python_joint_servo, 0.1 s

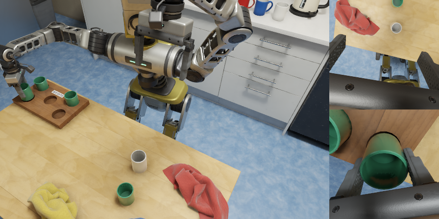R joints 122 108 -114 105 -98 99 -124, 274 -541 877, 0 0 -100, 85 53 0, 57. L joints 161 27 -119 62 -45 115 -153, 383 219 1323, 21 -2 -98, -9 -100 0, 110. Torso joints 337. Base. Camera 832 422 1691, -64 -27 -72, -40 92 1
right.servo_j([2.136, 1.888, -1.994, 1.826, -1.705, 1.730, -2.166])
right.gripper.move(0.057)
left.servo_j([2.802, 0.475, -2.079, 1.076, -0.781, 2.013, -2.670])
left.gripper.move(0.110)
torso.move(0.337)
base.move(0.000, 0.000, 0.000)

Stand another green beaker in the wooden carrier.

right.servo_j([2.129, 1.889, -2.002, 1.826, -1.707, 1.716, -2.166])
right.gripper.move(0.053)
